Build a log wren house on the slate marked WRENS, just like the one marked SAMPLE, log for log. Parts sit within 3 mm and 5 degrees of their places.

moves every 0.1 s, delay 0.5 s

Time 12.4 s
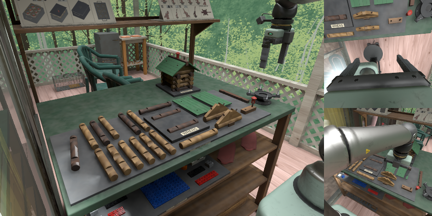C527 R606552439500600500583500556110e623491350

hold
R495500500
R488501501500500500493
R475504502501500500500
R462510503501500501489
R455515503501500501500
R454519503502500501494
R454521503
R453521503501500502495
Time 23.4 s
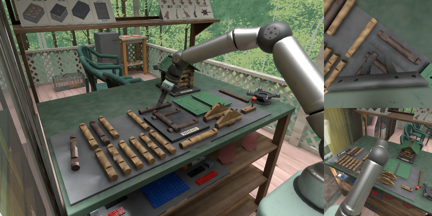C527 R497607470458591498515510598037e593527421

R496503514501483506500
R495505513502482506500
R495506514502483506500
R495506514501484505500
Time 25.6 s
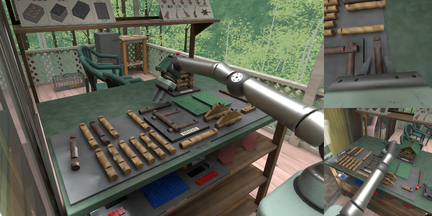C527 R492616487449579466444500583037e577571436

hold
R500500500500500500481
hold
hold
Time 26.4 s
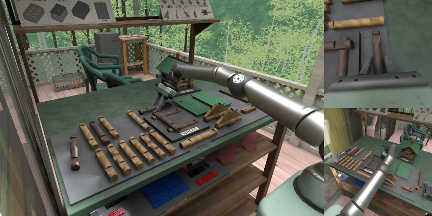C527 R492623487448578466445499584026e580572437

R500484500
R502476498500502500500
R504474496499505500500
R509479493500510500500
R512487489500513500500e545456503
R516489487500516500500e545457498
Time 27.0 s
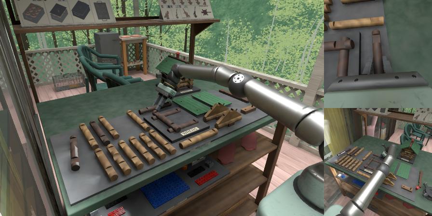C527 R492621488448578466445499584026e580571437

R516489486500517500500
R516489485499517500500
R516490486499518500500
R517491486500518500500
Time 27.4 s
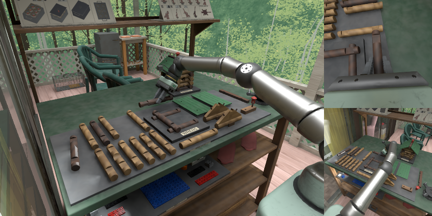C527 R496611484444579474457500590026e594554438

R517490485500517500500
R517490486500517500500
R516490486500517499500
R516491487499517499500
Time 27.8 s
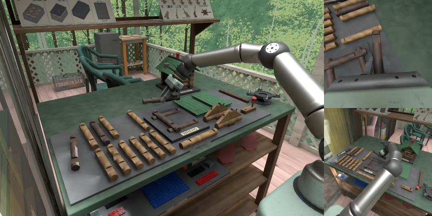C527 R502606478439578489483500599026e608536433

R516493487499517500500
R515496488500517500500
R514499489500517499500
R513502490500518500500
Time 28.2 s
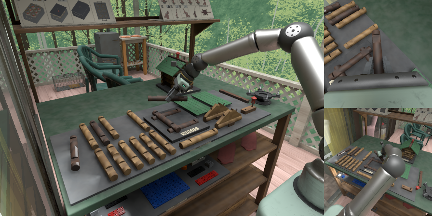C527 R509603473438578504507500600026e614520421

R513504492500518500500
R511507492500517499500
R510510493500517499500
R509513495500518500500
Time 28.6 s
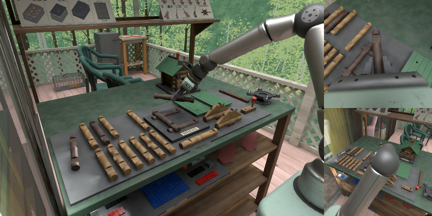C527 R517600466442579522536501593026e613508407

R508515496500517500500
R507517497500516500500
R506518498500516500500
R504515499500513499500
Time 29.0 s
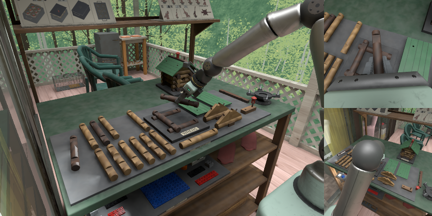C527 R521603463449579535557501582026e604502393

R503510499501509499500
R502506500
R500502500500501500500
hold
